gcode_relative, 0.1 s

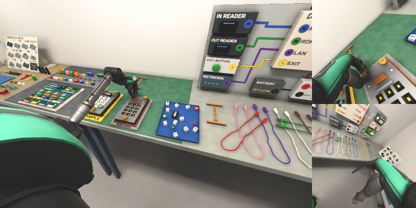R 288 -398 362, -1 1 -100, 94 -34 -1, 96, tips 15 -12 123, 21 106 124, 4 106 125, -13 107 122, -28 104 102. L 554 519 49, 1 -1 -100, -98 -18 -1, 10, tips 18 -34 124, 23 -57 124, 4 -62 126, -11 -43 56, -22 -42 51. Base. Camera 96 47 506, 64 43 -64, 54 -84 -3

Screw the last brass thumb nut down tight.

T2 G91 G1 X-0.2 Y0.8 Z0.4 A0.0 B0.0 C-4.2 S0.0
